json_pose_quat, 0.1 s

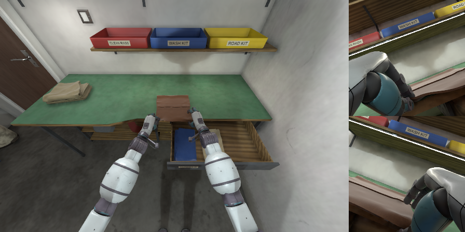R 744 -114 809, 67 28 -68, 71 0 70, 57, tips 22 18 154, 30 96 154, 6 96 155. L 716 121 818, 74 -27 -62, -65 0 -76, 0, tips 21 -48 153, 31 -62 155, 6 -60 153. Base. Head 0 49. Camera 182 0 1464, 66 0 -75, 0 -100 0
{"right": {"position": [0.744, -0.114, 0.809], "rotation": [0.173, 0.610, 0.685, 0.358], "gripper": 0.057, "thumb": [0.022, 0.018, 0.154], "index": [0.030, 0.096, 0.154], "middle": [0.006, 0.096, 0.155]}, "left": {"position": [0.716, 0.121, 0.818], "rotation": [0.207, -0.595, 0.675, -0.383], "gripper": 0.000, "thumb": [0.021, -0.048, 0.153], "index": [0.031, -0.062, 0.155], "middle": [0.006, -0.060, 0.153]}, "base": [0.000, 0.000, 0.000], "head": [-0.001, 0.848]}

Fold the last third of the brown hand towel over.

{"right": {"position": [0.741, -0.114, 0.811], "gripper": 0.050, "thumb": [0.022, 0.022, 0.154], "index": [0.030, 0.091, 0.154], "middle": [0.006, 0.091, 0.155]}, "left": {"thumb": [0.026, -0.080, 0.139], "index": [0.028, -0.038, 0.143], "middle": [0.007, -0.053, 0.149]}}
